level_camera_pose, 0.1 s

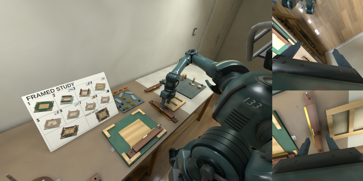R 243 554 649, 0 100 0, 77 0 64, 53. L 132 375 92, 0 100 0, -11 0 -99, 110. Base. Camera 1432, 4 57 82, 100 -6 0
R561639412500600500577500564053 L533594273500600500489500401110 B500500500

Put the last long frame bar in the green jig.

R561640414500600500578500562053
